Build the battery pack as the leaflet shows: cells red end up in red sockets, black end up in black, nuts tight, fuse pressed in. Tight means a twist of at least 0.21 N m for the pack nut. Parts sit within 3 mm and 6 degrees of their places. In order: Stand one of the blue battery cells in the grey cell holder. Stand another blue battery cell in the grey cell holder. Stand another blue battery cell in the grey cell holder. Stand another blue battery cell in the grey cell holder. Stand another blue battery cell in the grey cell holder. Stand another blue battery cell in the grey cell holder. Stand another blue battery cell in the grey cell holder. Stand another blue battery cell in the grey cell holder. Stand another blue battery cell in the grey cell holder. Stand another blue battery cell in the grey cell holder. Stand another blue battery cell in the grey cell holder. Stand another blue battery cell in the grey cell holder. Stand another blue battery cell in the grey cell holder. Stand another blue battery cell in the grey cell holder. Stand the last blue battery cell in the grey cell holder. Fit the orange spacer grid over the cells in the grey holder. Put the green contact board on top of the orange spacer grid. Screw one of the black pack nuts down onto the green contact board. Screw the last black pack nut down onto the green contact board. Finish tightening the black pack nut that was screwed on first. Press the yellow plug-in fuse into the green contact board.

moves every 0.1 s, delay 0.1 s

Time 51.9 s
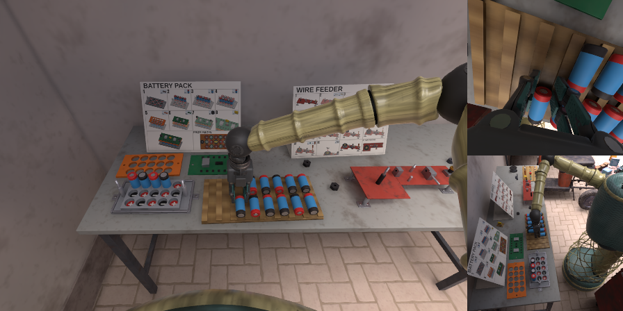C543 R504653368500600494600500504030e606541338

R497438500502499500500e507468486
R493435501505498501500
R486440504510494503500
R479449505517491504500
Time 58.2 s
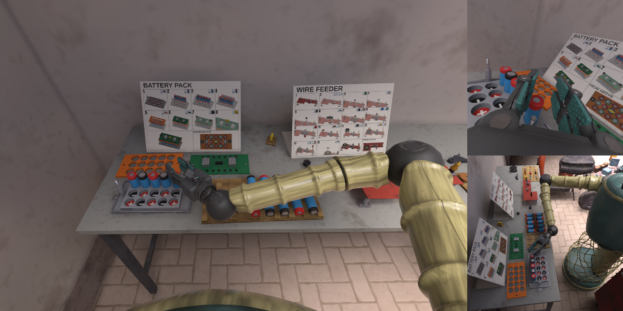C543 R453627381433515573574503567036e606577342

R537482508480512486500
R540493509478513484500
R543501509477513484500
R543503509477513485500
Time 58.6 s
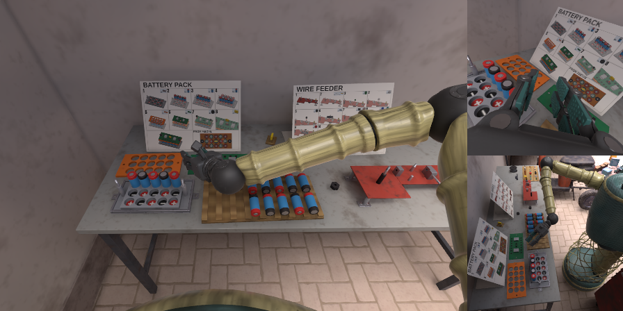C543 R469621384452548573585504553036e607542338

R542504508476513486500
R538502507476512488500
R535501507476512490500e500471489
R536501507474512491500e514503496
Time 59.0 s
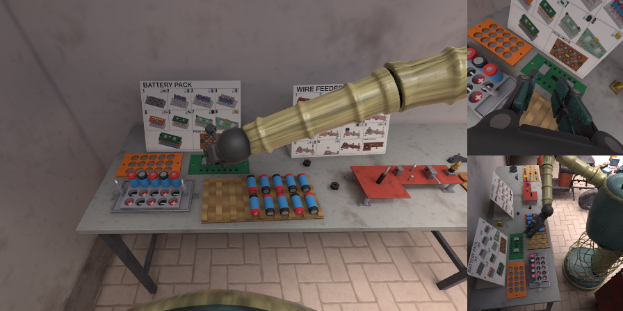C543 R487622387475578558593503536036e606522331

R540502507472512492500e516512498
R541504507471512493500e510510499
R539505506471512493500e506512502
R534512505473511494500
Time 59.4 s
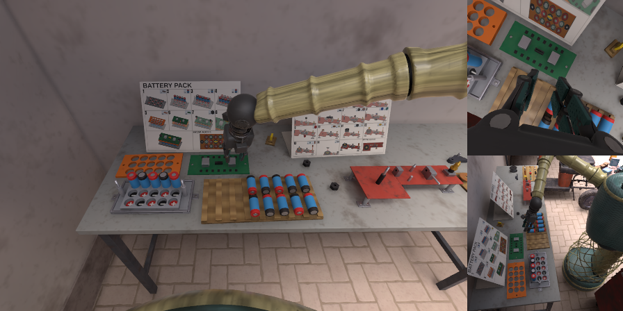C543 R503624390492597524598504517036e611528331

R529523505478509495500
R521533504484507496500
R510536502492504497500
R503530501497501498500
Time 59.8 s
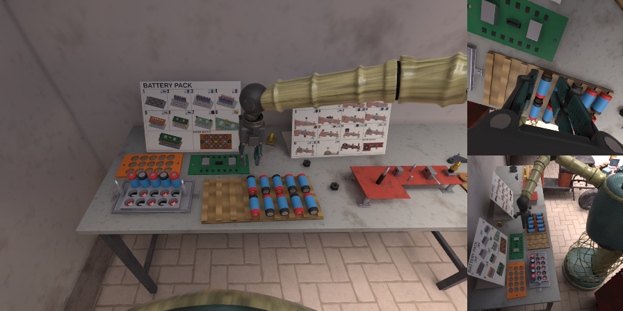C543 R514634392499600496600501505036e610537335

R501521499
R501511500
hold
hold
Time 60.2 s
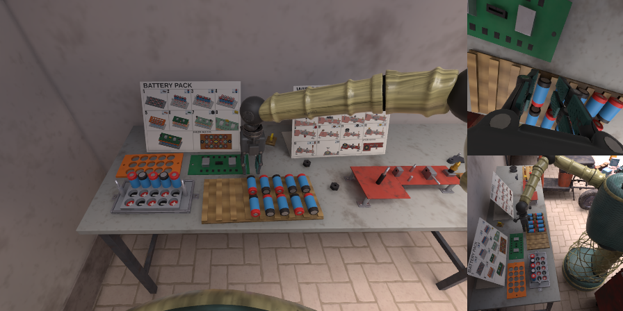C543 R515642392501600494600500505036e609540336

hold
hold
hold
R500506500
R499511500500501500500
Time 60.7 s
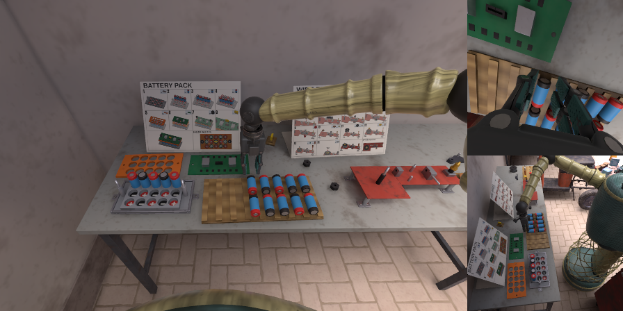C543 R515642392500600495600500505036e609540336

R500513500
R500512500
R500514500
R500515500
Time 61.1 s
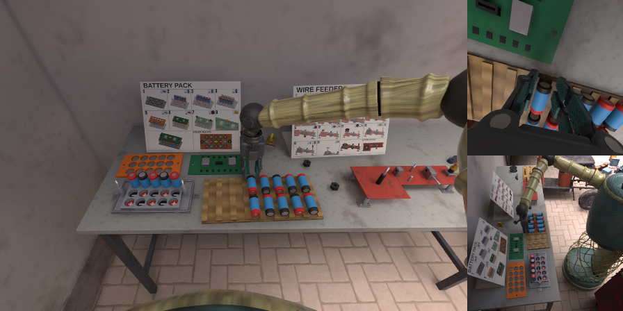C543 R515649392500600494600500504036e608544338

R499512500
R499508499
hold
hold
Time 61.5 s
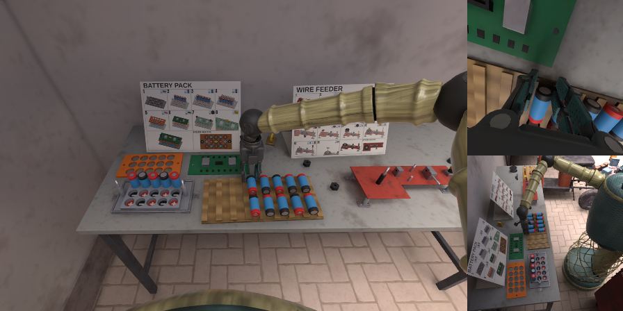C543 R515653392500600495600500504036e608546338

R500500500500500500484
hold
hold
hold
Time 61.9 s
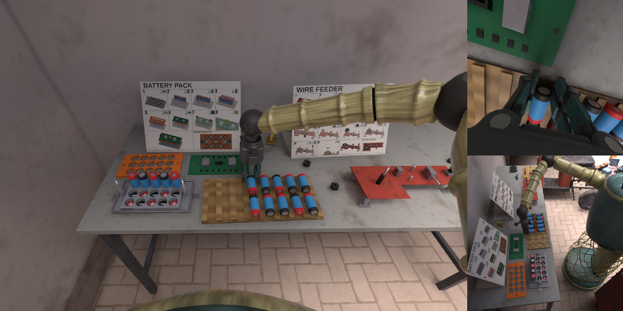C543 R515653392500600494600500504031e608546338

hold
hold
R500479500
R499457500
R495440499502499501500
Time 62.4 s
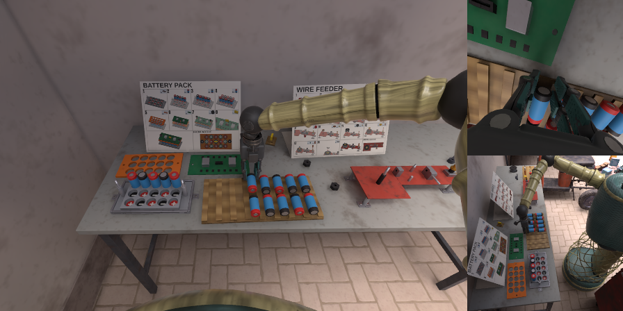C543 R515644392500600495600500504030e609541336

R490436498504498501500
R478440496509495502500e500467488
R465449494515492504500e496470490
R452464490521490506500e489473494
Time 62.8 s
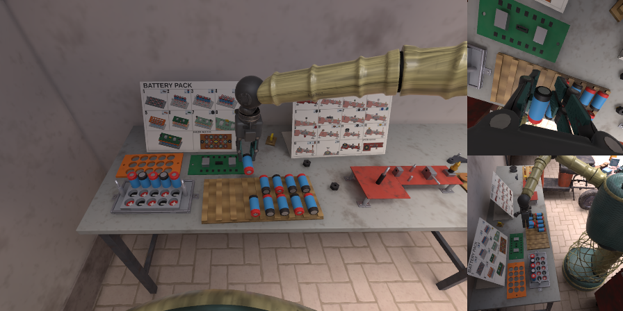C543 R506619390497600509599502511030e609526331

R444477488524488507500
R441490487526487507500
R440496487526486507500e473489506
R440499487526486508500e471500511
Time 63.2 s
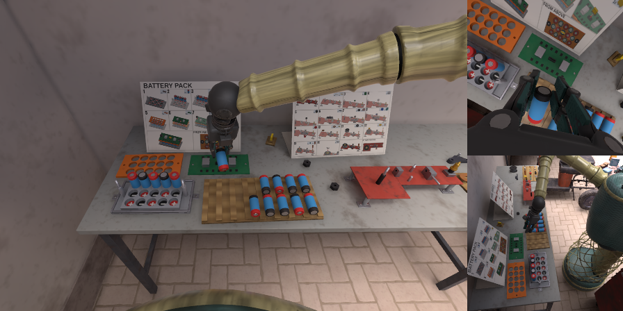C543 R481613385483588544595503531030e599517332

R440500487526486508500e471511516
R440500486525487509500
R439499485524487511500
R439499486523488512500
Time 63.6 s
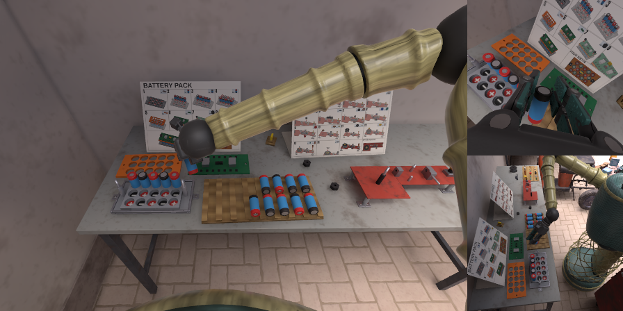C543 R455612379462564567587500549030e586525340

R440499486522488512500
R440500485522488512500
R440501485522488512500
R442506486522488512500e463554516
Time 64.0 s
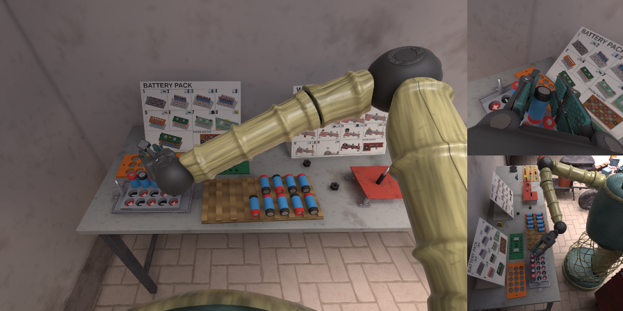C543 R429612374442532574578495563030e571546349

R447513486520489511500
R459524488515491508500
R473533492511494506500
R487537496e485540502
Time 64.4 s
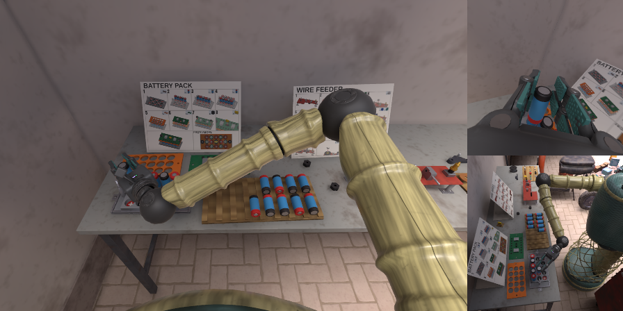C543 R412619369431509571571489570030e560562353

R496535498502499501500
R499525499
R500516500
R501508500
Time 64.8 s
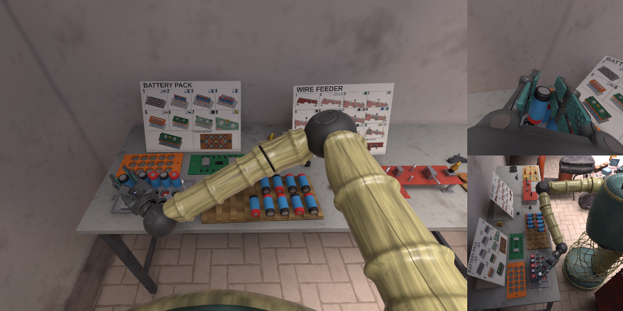C543 R409631369429505570570488571030e556575353

hold
R500500500
hold
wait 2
R500503501
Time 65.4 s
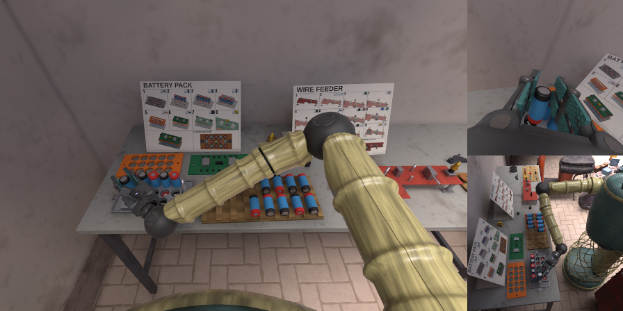C543 R409632369429506571570488571030e555577353

R499506501499500500500
R499507501
R499506501
R500504500
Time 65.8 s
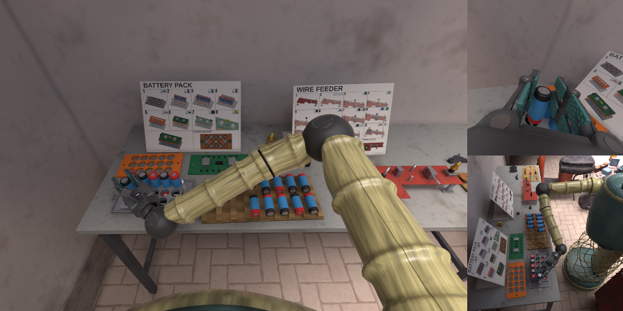C543 R409635369429506570570489571030e555579353

R500503499
R499502498
R498502498
R497502497
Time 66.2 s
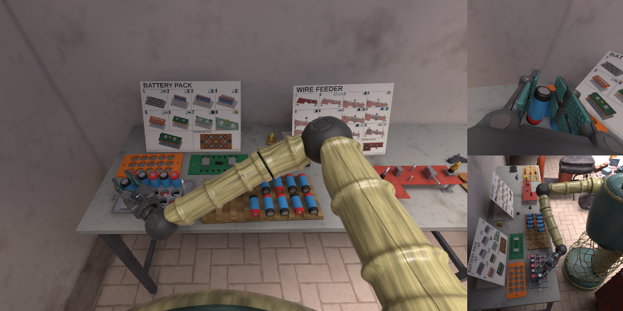C543 R409636369429506570570489571030e554580353

R497502497
R497501498
R498501499
R500502501497499503500
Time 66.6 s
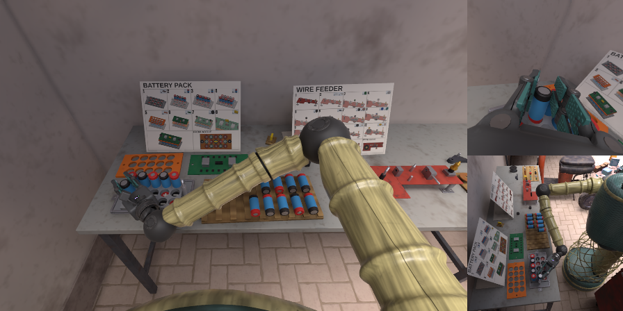C543 R408637368430507571570488570030e554580353

R502502503495499506500e508510499
R503502504494500507500
R503502505494500506500
R502504503
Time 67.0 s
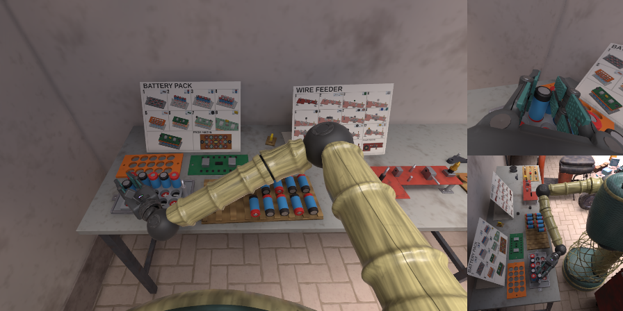C543 R410638370429507570570500571030e558585352

R500504501
R500503500500500501500
hold
hold
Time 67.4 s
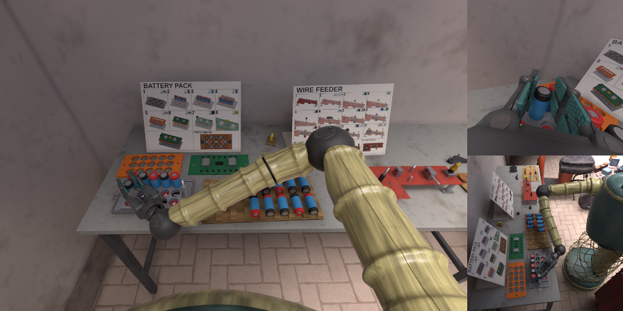C543 R410639370429506570570501571030e558587352

hold
R499501500500500500510
R499501500500500500505
hold
hold
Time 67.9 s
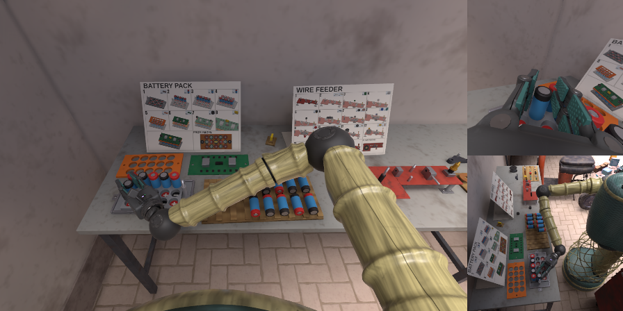C543 R410640370429506570570501571041e558587352

hold
hold
R501496500
R501489500
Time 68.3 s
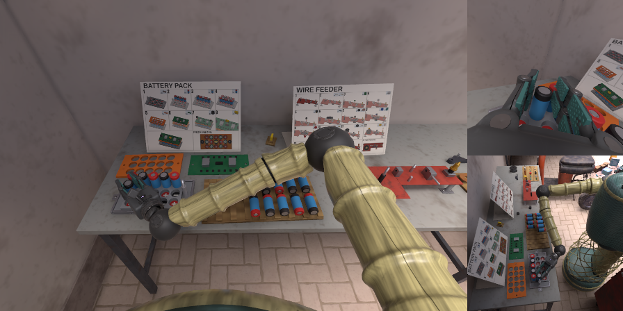C543 R410639370429506570570501571036e559586352

R508477502498501498500
R518464504494503496500e514457502
R532461507491506493500
R545467509487508490500
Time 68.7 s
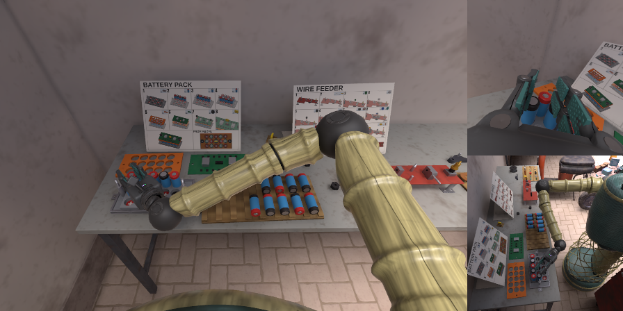C543 R418624372433516572573502568036e565568353

R554478512484510489500
R558492513483511488500e533442488
R560501513482511487500e532446486
R560503513482511486500e530449483
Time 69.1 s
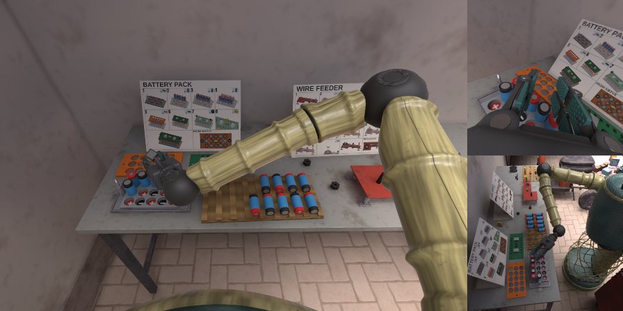C543 R442621377449544574583504556036e581546348

R561505513481511487500e527452480
R561504513481511488500
R560503512480511488500
R560502511478511490500
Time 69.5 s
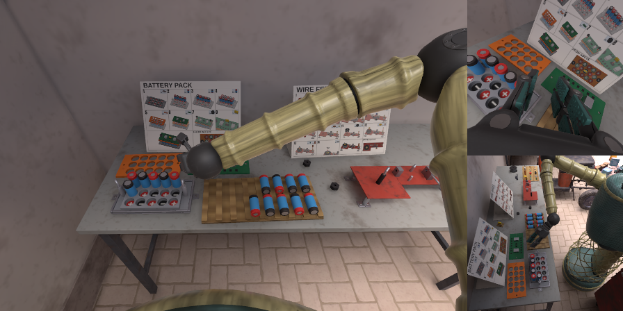C543 R465622381467567566590502543036e590531341

R560501511476511492500e527471478
R561501512475511493500e528481480
R561501512475511493500e528493484
R560501511475510493500e528503488
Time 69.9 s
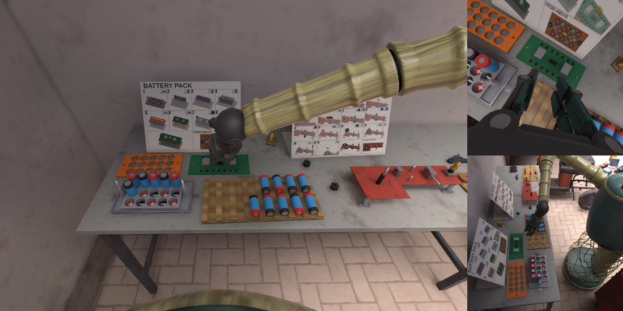C543 R494623387486591539597504525036e605519330

R560503511475510493500e526511492
R559507511475511494500e522517496
R552516510478510494500e515521501
R542526508483507495500
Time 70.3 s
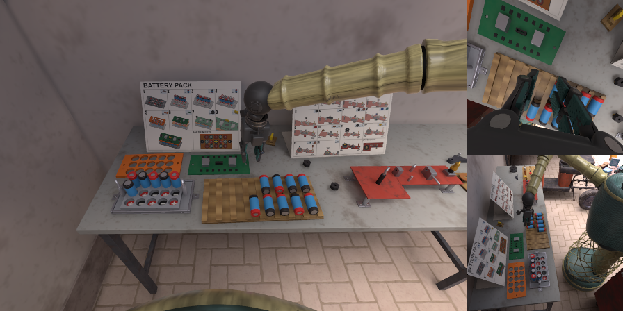C543 R519626391497600506600503510036e615525328

R528532505488505496500
R515534502493503498500
R505529501
R501520500500500499500
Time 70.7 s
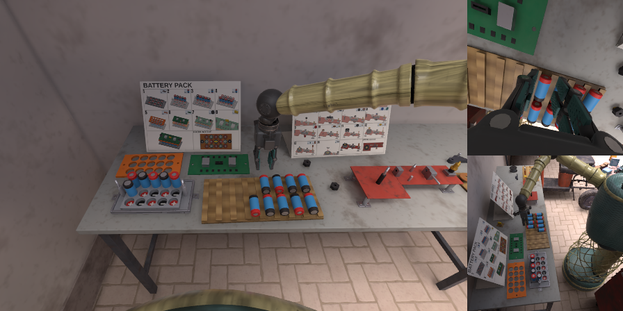C543 R527639392500600494600501505036e616534331

R500510500
R500504500
R500501500
hold
